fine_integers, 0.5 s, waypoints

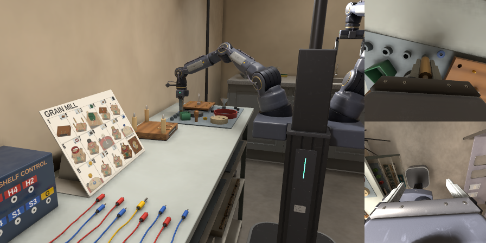R 403 -189 399, 0 0 -100, 0 -100 0, 110. L 286 734 49, 0 0 -100, 99 16 0, 23. Base. Camera -1473 77 474, 90 33 -27, 35 -94 0
40301,-18875,39933,31413,-18,-29,11000,28576,73365,4885,-20395,-23864,41,2322,0,0,0

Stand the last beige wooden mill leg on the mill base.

40310,-18880,39929,31413,-19,-32,11000,28013,73255,7409,-20396,-23864,45,1102,-19,0,-1
